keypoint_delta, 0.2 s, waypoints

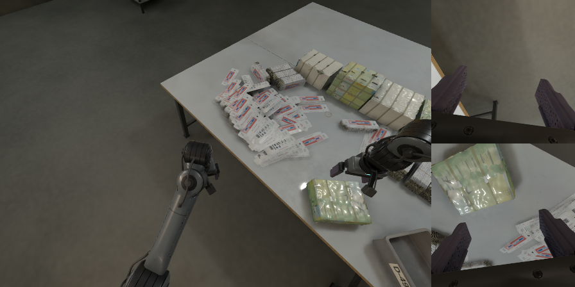R 490 625 230, 13 99 9, -96 10 25, 94. L -50 661 232, 0 100 0, -97 0 -23, 94. Base. Camera 972, 0 86 51, 100 0 0

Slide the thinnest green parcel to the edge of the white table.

R525518496505496489517500522 L500500500
